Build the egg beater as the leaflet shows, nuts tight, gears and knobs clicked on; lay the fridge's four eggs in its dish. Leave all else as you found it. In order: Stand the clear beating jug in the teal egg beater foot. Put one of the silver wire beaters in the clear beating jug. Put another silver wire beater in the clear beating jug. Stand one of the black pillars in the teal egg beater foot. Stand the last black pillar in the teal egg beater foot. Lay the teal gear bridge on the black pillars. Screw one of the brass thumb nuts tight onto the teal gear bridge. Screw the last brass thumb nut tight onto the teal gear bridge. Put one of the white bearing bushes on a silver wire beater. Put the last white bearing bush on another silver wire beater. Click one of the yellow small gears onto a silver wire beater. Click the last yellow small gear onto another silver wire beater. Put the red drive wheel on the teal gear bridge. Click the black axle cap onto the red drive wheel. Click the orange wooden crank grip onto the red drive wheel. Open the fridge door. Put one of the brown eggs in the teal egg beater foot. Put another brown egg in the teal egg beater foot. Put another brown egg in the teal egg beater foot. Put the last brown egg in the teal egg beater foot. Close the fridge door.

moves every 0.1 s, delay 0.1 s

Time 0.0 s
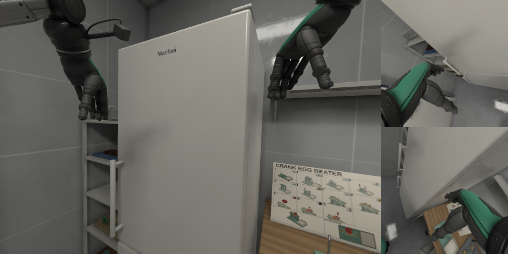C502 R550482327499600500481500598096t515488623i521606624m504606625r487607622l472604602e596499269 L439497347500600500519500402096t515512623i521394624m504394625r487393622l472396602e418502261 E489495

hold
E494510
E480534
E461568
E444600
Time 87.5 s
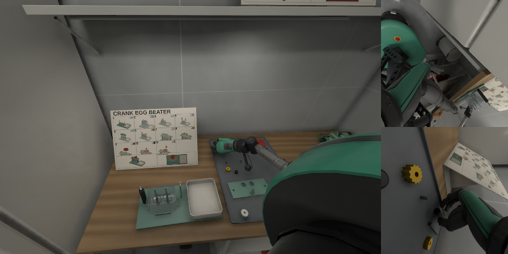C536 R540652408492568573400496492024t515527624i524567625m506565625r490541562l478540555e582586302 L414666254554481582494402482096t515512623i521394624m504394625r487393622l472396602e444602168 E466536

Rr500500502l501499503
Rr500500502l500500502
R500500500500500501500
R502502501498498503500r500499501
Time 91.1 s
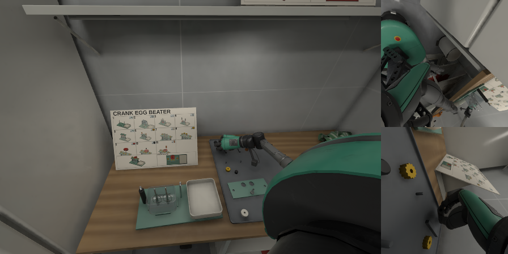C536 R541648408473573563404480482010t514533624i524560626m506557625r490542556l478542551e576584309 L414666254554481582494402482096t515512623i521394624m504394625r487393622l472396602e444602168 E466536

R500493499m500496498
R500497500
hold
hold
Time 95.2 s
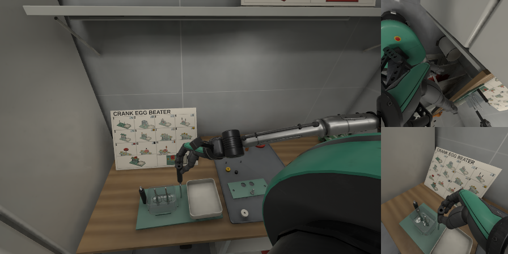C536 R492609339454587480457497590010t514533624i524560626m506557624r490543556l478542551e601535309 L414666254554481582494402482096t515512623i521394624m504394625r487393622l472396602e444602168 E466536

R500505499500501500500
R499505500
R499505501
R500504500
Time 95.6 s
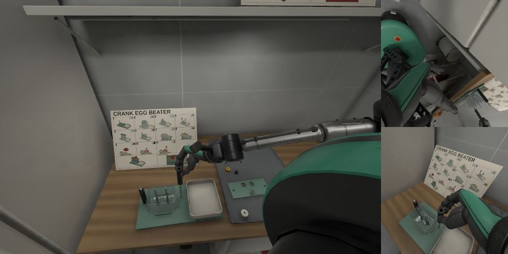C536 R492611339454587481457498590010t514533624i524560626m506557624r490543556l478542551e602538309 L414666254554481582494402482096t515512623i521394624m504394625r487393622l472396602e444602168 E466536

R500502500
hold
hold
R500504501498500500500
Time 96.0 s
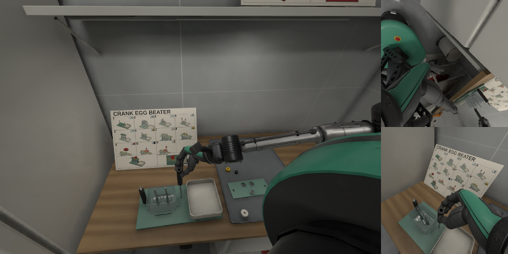C536 R491612339454587481457498590010t514533624i524560626m506557624r490543556l478542551e602540308 L414666254554481582494402482096t515512623i521394624m504394625r487393622l472396602e444602168 E466536

R500510502497501500500
R500518501498504500500
R501524499499508500500
R501528498500510500500
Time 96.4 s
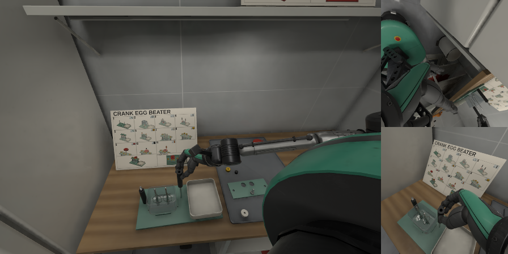C536 R491617339453586480461500592010t514533624i524560626m506557624r490543556l478542551e602545308 L414666254554481582494402482096t515512623i521394624m504394625r487393622l472396602e444602168 E466536

R501529498500510500500
R501528498500509500500
R501524499500508500500
R500515499500506500500t503515495i498488496
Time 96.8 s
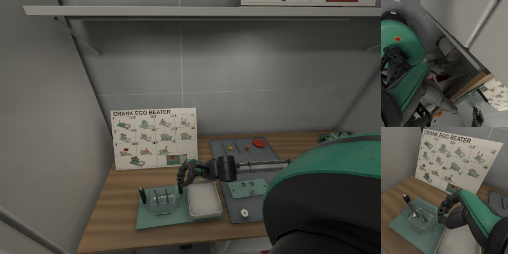C536 R492629339450586486474500596010t514533624i524560626m506557625r490543556l478542551e601560303 L414666254554481582494402482096t515512623i521394624m504394625r487393622l472396602e444602168 E466536

R500506499t502512496i498491497m500498499
R500502500t501504499i499497499m500499500
Rt500499500i500501500m500501500
Rt500498500i500501500
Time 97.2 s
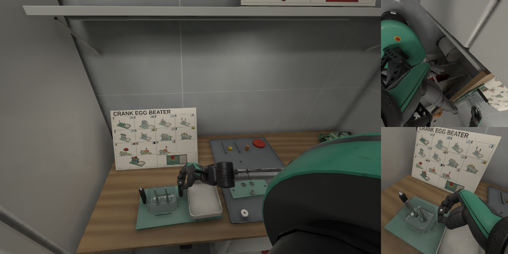C536 R492632339450586488477500597011t514533624i524561626m506558625r490543556l478542551e601565300 L414666254554481582494402482096t515512623i521394624m504394625r487393622l472396602e444602168 E466536

Rt500498500i500502500m500502500
Rt501498500i499502500m500503500
Rt501495500i499506499m500507500r500499501l500499501
Rm500507500r500499502
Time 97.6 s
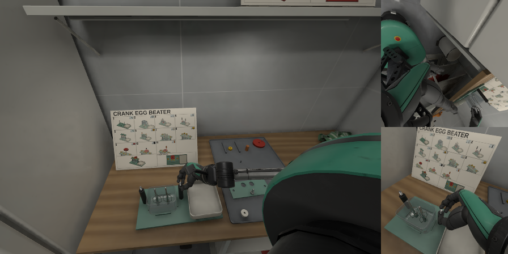C536 R492632339450586488477500597016t514530624i524563626m506560625r490543556l478542551e601565300 L414666254554481582494402482096t515512623i521394624m504394625r487393622l472396602e444602168 E466536

Rr500500505l501498505
Rt500499500i500501500m500503501r500499504l501499504
Rr500499507l501498504
Rl500499504
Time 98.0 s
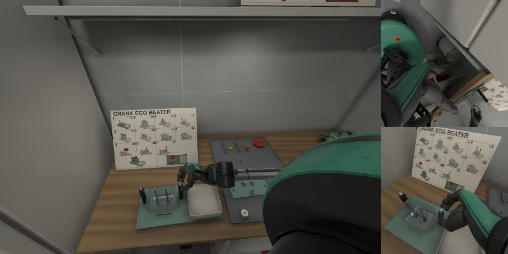C536 R492632339450586488477500597026t515526624i524568625m506567625r490541561l479540555e601565300 L414666254554481582494402482096t515512623i521394624m504394625r487393622l472396602e444602168 E466536

Rr500499504l500500504
Rr500500502l500500502
hold
R500497500
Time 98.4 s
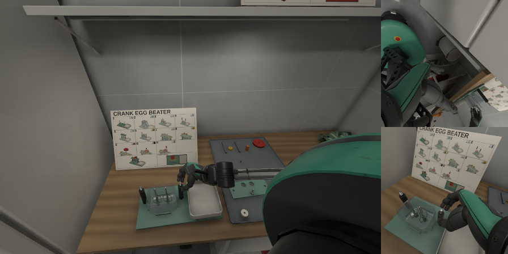C536 R492632339450586488477500597026t515526624i524567625m506567626r490540566l478539559e601565300 L414666254554481582494402482096t515512623i521394624m504394625r487393622l472396602e444602168 E466536

R500487500
R500476500500499499500t500498500i500503500m500503500
R502473502500497498500t500493500i500507500m500507500
R505476504500493497500
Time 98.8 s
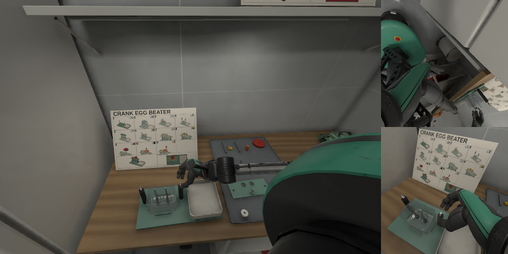C536 R492625339451586488476500597029t514525624i524569625m506569626r490540566l478539559e601561302 L414666254554481582494402482096t515512623i521394624m504394625r487393622l472396602e444602168 E466536

R510483508500488496500
R513488510500484494500
R515491512500482493500
R515491513501482492500
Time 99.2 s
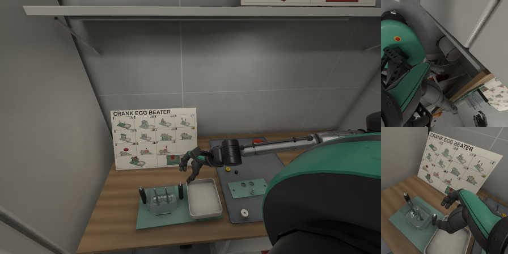C536 R496620341458589481462502593040t514519624i524574625m506574626r490540566l478539559e602545308 L414666254554481582494402482096t515512623i521394624m504394625r487393622l472396602e444602168 E466536

R515491512501482492500
R513492510500483493500
R508495506500489496500
R503498502
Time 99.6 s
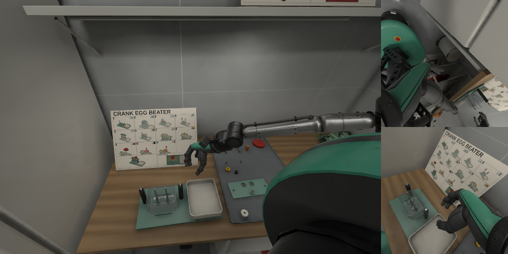C536 R503616347475593473439507579040t514519624i524574625m506574626r490540566l478539559e601536309 L414666254554481582494402482096t515512623i521394624m504394625r487393622l472396602e444602168 E466536

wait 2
Ri500502500m500499499
Rt500493502i498509502m499490495
Rt500482501i495520501m499478480
Rt501474499i495526499m500472461
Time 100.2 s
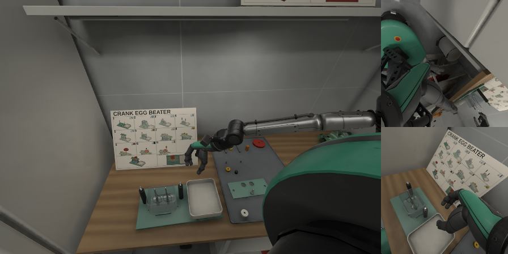C536 R503616347476593473438507578041t514519624i524576626m506573625r490540566l478539559e601536309 L414666254554481582494402482096t515512623i521394624m504394625r487393622l472396602e444602168 E466536

Rt501477497i494521496m501481457
Ri496511497m501494473
Rm501499489
Rm500500497
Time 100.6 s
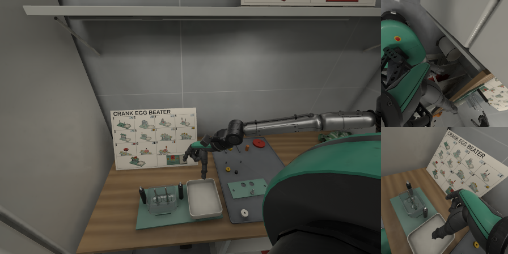C536 R503616347476593473438507578069t515490624i516605624m506544578r490540566l478539559e601536309 L414666254554481582494402482096t515512623i521394624m504394625r487393622l472396602e444602168 E466536

Rt500499500
hold
R501500500500499500500t500508502i500492502
R506503500500492499500t500512502i500486502
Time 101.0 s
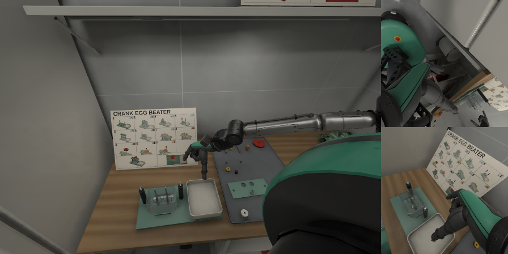C536 R503616347476593473438507578071t515488623i516605624m506544575r490540566l478539559e601536309 L414666254554481582494402482096t515512623i521394624m504394625r487393622l472396602e444602168 E466536

R512507501500484498500t500511501i500484497
R515508501500480498500t500509498i500488493
R515508501500480498500t500509494i500489486
R514508501500480499500t500511487i501489486
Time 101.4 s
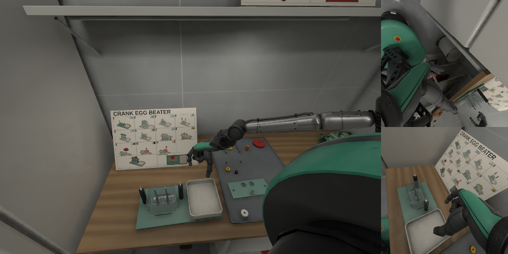C536 R507618347483594469425508566049t515501625i516587622m506544575r490540566l478539559e601536309 L414666254554481582494402482096t515512623i521394624m504394625r487393622l472396602e444602168 E466536

R514508500500479499500t501511484i501491490
R514507500501479498500t501510488i500497496
R515507500501479498500t500505494i500498499
R515508500501480498500t500503498i500499500
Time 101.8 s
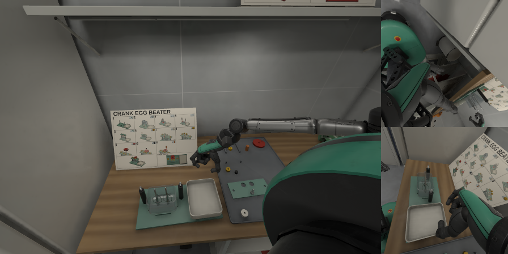C536 R515622347497594467408510538027t517517608i516575608m506544575r490540566l478539559e601544308 L414666254554481582494402482096t515512623i521394624m504394625r487393622l472396602e444602168 E466536

R515508500501480498500i500497499m500500499
R516507499501480498500i500499500
R518508498501480498500t500501500i500501500
R522509497502480499500
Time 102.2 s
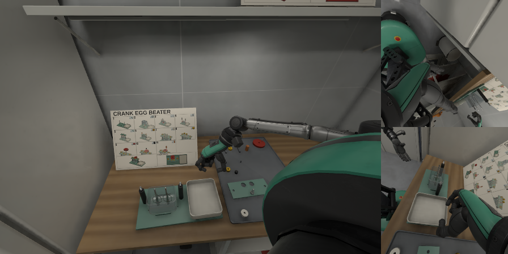C536 R522625347508595469401512510025t517519607i516573607m506544574r490540566l478539559e600552308 L414666254554481582494402482096t515512623i521394624m504394625r487393622l472396602e444602168 E466536

R525509496504481500500i500501500m500500501
R528509495505481501500
R528509494504480501500
R528508494504480501500
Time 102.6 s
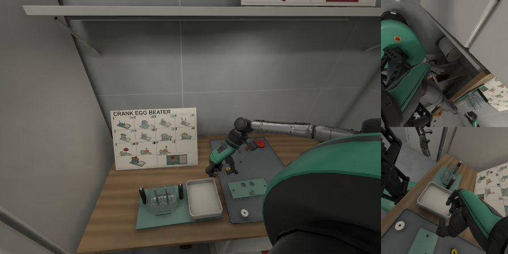C536 R532629345515596478402512483025t516519607i516575607m506544575r490540566l478539559e601550307 L414666254554481582494402482096t515512623i521394624m504394625r487393622l472396602e444602168 E466536

R528508494504480501500
R528508494504480500500
R528508494504480500500
R527508495504481501500
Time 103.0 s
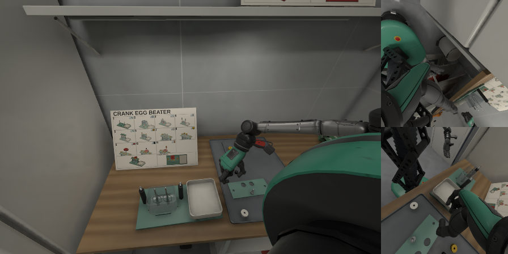C536 R544633343519597489411513457025t516519607i516575607m506544575r490540566l478539559e602543308 L414666254554481582494402482096t515512623i521394624m504394625r487393622l472396602e444602168 E466536

R525507496504482501500
R519506497503482501500
R513504498501482502500
R510503499501481502500
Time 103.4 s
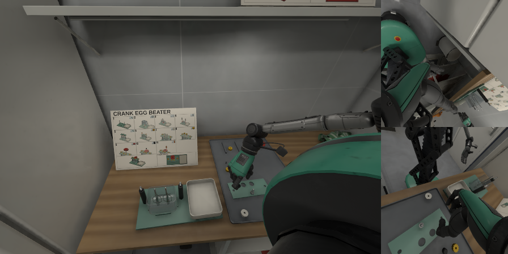C536 R553636342519598499425514435025t516519607i516575607m506544575r490540566l478539559e601536309 L414666254554481582494402482096t515512623i521394624m504394625r487393622l472396602e444602168 E466536

R509502500501481502500
R508502499501480502500
R508502499501480503500
R509502500501480503500
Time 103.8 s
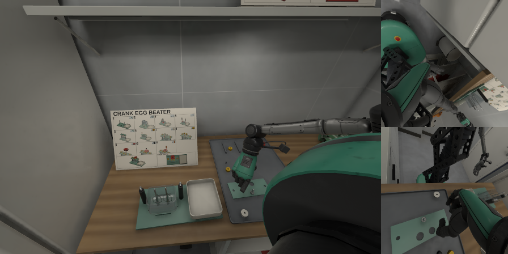C536 R557637342515599505445513417025t516519607i516575607m506544575r490540566l478539559e602540308 L414666254554481582494402482096t515512623i521394624m504394625r487393622l472396602e444602168 E466536

R509503500500480502500
R509503500501480502500
R509502500501481502500
R510502500501481502500
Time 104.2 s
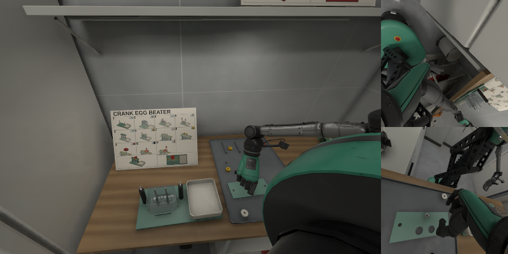C536 R561638343509599510471512405025t516519607i516575607m506544575r490540566l478539559e602543308 L414666254554481582494402482096t515512623i521394624m504394625r487393622l472396602e444602168 E466536

R509503499501480502500
R509503500501480502500
R508502500500481502500
R507502500500483502500
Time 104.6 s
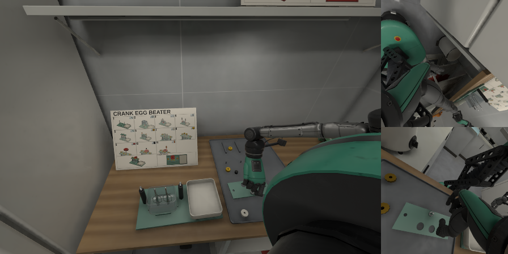C536 R564639343503599513495513401025t516519607i516575607m506544575r490540566l478539559e602543308 L414666254554481582494402482096t515512623i521394624m504394625r487393622l472396602e444602168 E466536

R506502500501486502500
hold
R501500500500498500500
hold
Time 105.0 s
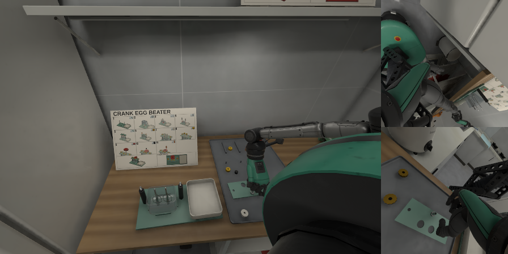C536 R566640343498599514514514402025t516519607i516575607m506544575r490540566l478539559e602542308 L414666254554481582494402482096t515512623i521394624m504394625r487393622l472396602e444602168 E466536

hold
R501509500
R502519501
R502527501
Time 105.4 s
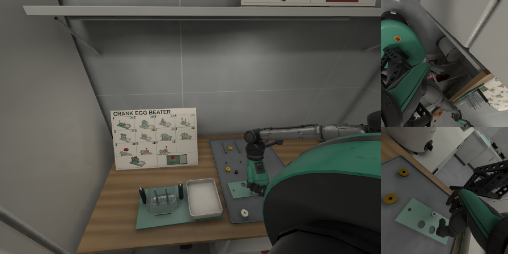C536 R566643343498599514514514402025t516519607i516575607m506544575r490540566l478539559e602544308 L414666254554481582494402482096t515512623i521394624m504394625r487393622l472396602e444602168 E466536

R502528502
R501526501
R500521500
R500512499
